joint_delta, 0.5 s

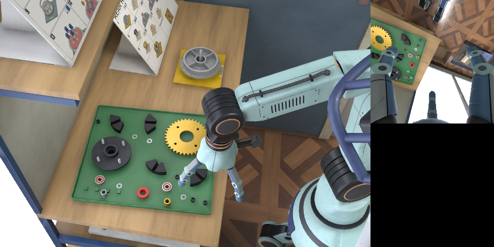R joints -27 -9 106 -4 76 -62, 311 149 318, 0 0 -100, 0 100 0, 142, tips 0 -82 147, 71 41 147, -71 41 147. Torso joints 274. Base. Camera 244 685 1255, 15 -57 -81, -96 -27 1

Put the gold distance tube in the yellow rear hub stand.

R499500500500500501500 B519423533
